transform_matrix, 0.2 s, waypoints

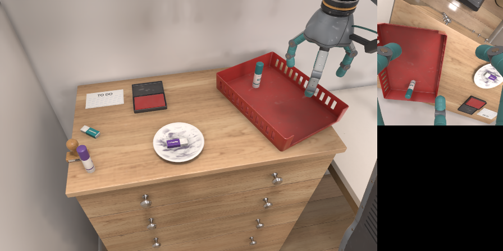R 476 -91 273, 0 0 -100, 5 100 -1, 106, tips 0 -64 147, 52 30 147, -52 30 147. Camera 6 273 682, 67 -11 -74, -18 -98 -1
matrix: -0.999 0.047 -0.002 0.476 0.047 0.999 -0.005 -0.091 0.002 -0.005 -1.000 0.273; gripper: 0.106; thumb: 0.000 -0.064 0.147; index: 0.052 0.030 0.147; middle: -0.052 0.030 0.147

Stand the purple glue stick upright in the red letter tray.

matrix: -0.983 0.185 -0.001 0.479 0.185 0.983 0.003 -0.019 0.001 0.003 -1.000 0.257; gripper: 0.088; thumb: 0.000 -0.057 0.147; index: 0.042 0.024 0.147; middle: -0.042 0.024 0.147
